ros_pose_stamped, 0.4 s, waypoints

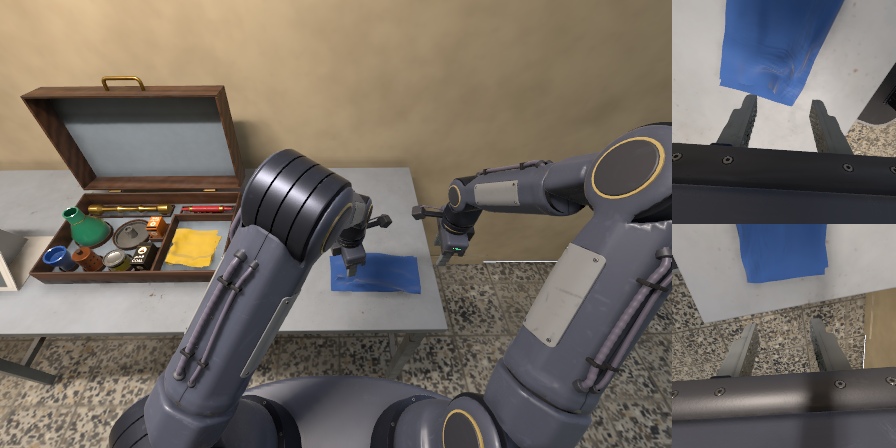R 473 -267 147, 4 0 -100, 100 -8 4, 50. L 462 -33 112, 4 0 -100, -96 -26 -4, 51. Base. Head 0 52. Camera 49 -2 800, 62 0 -79, 0 -100 0
right_pose: {position: {x: 0.4727, y: -0.2670, z: 0.1469}, orientation: {x: 0.736, y: 0.676, z: 0.015, w: 0.011}}
right_gripper: {position: 0.0495}
left_pose: {position: {x: 0.4617, y: -0.0326, z: 0.1119}, orientation: {x: -0.795, y: 0.607, z: -0.014, w: 0.012}}
left_gripper: {position: 0.0506}
base: {forward: 0.0000, left: 0.0000, turn_left: 0.000}
head: {pan: 0.000, tilt: 0.901}

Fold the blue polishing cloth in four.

right_pose: {position: {x: 0.4650, y: -0.2915, z: 0.1621}, orientation: {x: 0.786, y: 0.618, z: 0.006, w: 0.007}}
left_pose: {position: {x: 0.4732, y: -0.0638, z: 0.0975}, orientation: {x: -0.914, y: 0.407, z: -0.010, w: 0.007}}
base: {forward: 0.0000, left: -0.0001, turn_left: 0.000}
